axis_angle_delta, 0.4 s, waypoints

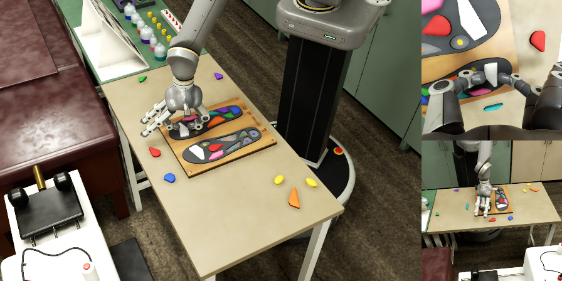R 520 -217 32, 6 -2 -100, 61 -79 6, 22, tips 0 -24 158, 30 124 158, 0 21 160, -30 125 157. Base. Camera 1303 375 986, -59 -37 -72, -52 85 -1

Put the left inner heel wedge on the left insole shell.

position: -2.3 -4.3 2.8; rotation: -0.54 0.59 0.60 4.0; gripper: 1.0; thumb: 0.0 0.5 0.0; index: 0.0 0.1 -0.1; middle: 0.0 -0.8 0.0; ring: 0.0 0.0 0.0
base: 0.0 0.0 0.0
